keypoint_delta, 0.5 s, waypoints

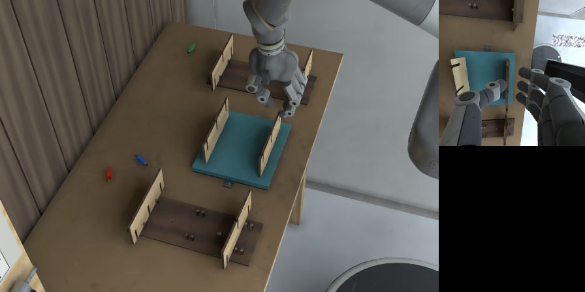R 107 1068 1100, 12 99 3, 94 -11 -33, 22, tips 0 -24 176, 30 22 178, 0 21 178, -30 21 178. Base. Camera 2083, -3 74 67, 100 3 0

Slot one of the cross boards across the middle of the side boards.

R543493599525494530502497537t500506498i500497500m500496499r500497499 B500500500
